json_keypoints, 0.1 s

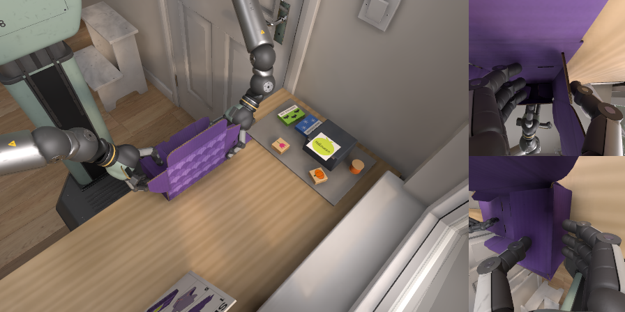R 439 58 851, 19 52 -83, 8 -85 -52, 44, tips 0 -32 145, 23 30 146, 0 30 146, -23 29 146. L 487 279 820, 5 -77 -64, 99 -2 10, 65, tips 0 43 145, 23 -44 146, 0 -39 147, -23 -38 146. Base. Camera 904 -109 1608, -38 41 -83, 69 72 5
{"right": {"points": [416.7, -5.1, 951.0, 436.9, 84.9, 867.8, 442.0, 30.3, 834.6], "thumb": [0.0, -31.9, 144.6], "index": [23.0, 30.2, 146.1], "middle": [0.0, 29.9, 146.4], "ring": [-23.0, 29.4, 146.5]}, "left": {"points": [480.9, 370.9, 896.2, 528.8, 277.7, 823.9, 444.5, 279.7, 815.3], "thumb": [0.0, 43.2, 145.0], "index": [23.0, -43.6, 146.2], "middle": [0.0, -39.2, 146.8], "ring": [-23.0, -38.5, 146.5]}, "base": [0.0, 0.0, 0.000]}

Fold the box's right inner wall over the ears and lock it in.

{"right": {"points": [414.2, -4.3, 948.2, 434.6, 73.5, 857.8, 437.4, 47.5, 841.3], "thumb": [0.0, -5.2, 135.1], "index": [23.0, 16.0, 142.6], "middle": [0.0, 15.7, 142.9], "ring": [-23.0, 15.3, 143.0]}, "left": {"points": [481.9, 371.4, 898.6, 535.8, 277.7, 827.6, 440.5, 280.0, 817.1], "thumb": [0.0, 46.7, 145.0], "index": [23.0, -45.1, 146.9], "middle": [0.0, -45.3, 146.5], "ring": [-23.0, -44.9, 146.8]}}
